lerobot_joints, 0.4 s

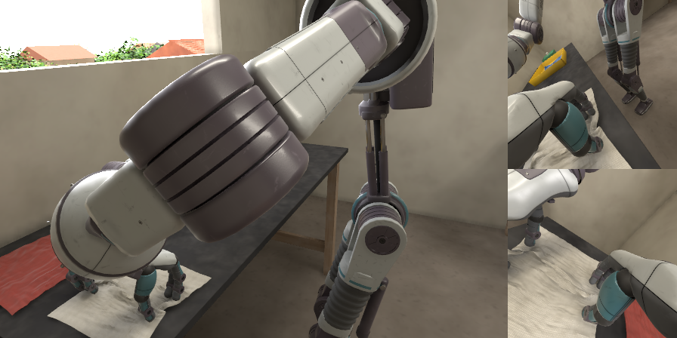R joints 56 -1 -75 70 56 -52 -14, 579 341 24, -1 1 -100, 22 97 1, 52, tips 21 22 153, 30 94 155, 6 94 154. L joints 51 77 -81 105 114 -54 -96, 389 384 24, 0 -1 -100, 22 97 -1, 52, tips 21 -22 153, 30 -94 155, 5 -94 155. Torso joints 570. Base. Camera -4 922 565, 28 -90 -35, -96 -29 -3
{"right_j1.pos": 56.2, "right_j2.pos": -0.7, "right_j3.pos": -75.1, "right_j4.pos": 70.4, "right_j5.pos": 56.2, "right_j6.pos": -52.2, "right_j7.pos": -13.7, "right_grip.pos": 43, "right_thumb_x.pos": 20.8, "right_thumb_y.pos": 22.2, "right_thumb_z.pos": 153.2, "right_index_x.pos": 30.2, "right_index_y.pos": 94.2, "right_index_z.pos": 154.5, "right_middle_x.pos": 5.6, "right_middle_y.pos": 94.1, "right_middle_z.pos": 154.5, "left_j1.pos": 51.2, "left_j2.pos": 76.9, "left_j3.pos": -81.4, "left_j4.pos": 105.1, "left_j5.pos": 114.2, "left_j6.pos": -53.7, "left_j7.pos": -95.7, "left_grip.pos": 44, "left_thumb_x.pos": 21.1, "left_thumb_y.pos": -21.9, "left_thumb_z.pos": 153.4, "left_index_x.pos": 29.6, "left_index_y.pos": -94.4, "left_index_z.pos": 154.7, "left_middle_x.pos": 5.5, "left_middle_y.pos": -94.1, "left_middle_z.pos": 154.7, "t1.pos": 569.9, "forward.pos": 0.0, "left.pos": 0.0, "turn_left.pos": 0.0}

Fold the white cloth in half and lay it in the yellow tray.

{"right_j1.pos": 56.1, "right_j2.pos": -0.8, "right_j3.pos": -75.2, "right_j4.pos": 70.3, "right_j5.pos": 56.1, "right_j6.pos": -52.0, "right_j7.pos": -13.8, "right_grip.pos": 43, "right_thumb_x.pos": 21.0, "right_thumb_y.pos": 22.7, "right_thumb_z.pos": 153.2, "right_index_x.pos": 30.1, "right_index_y.pos": 94.2, "right_index_z.pos": 154.5, "right_middle_x.pos": 5.6, "right_middle_y.pos": 94.5, "right_middle_z.pos": 154.4, "left_j1.pos": 51.1, "left_j2.pos": 77.0, "left_j3.pos": -81.4, "left_j4.pos": 105.1, "left_j5.pos": 114.2, "left_j6.pos": -53.6, "left_j7.pos": -95.8, "left_grip.pos": 44, "left_thumb_x.pos": 21.2, "left_thumb_y.pos": -21.7, "left_thumb_z.pos": 153.4, "left_index_x.pos": 29.5, "left_index_y.pos": -94.5, "left_index_z.pos": 154.6, "left_middle_x.pos": 5.5, "left_middle_y.pos": -94.5, "left_middle_z.pos": 154.6, "t1.pos": 569.9, "forward.pos": 0.0, "left.pos": 0.1, "turn_left.pos": 0.0}
